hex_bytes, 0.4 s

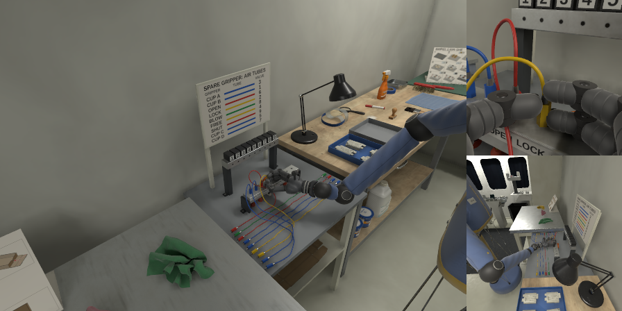R 106 829 1050, -89 5 45, 45 -2 89, 2, tips 0 -13 158, 15 8 160, -15 13 161. Base. Camera 941, -4 54 84, 100 7 0

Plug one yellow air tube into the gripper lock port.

83D82F6A280E7B27C9E538007A681C80087281680085A816800800800
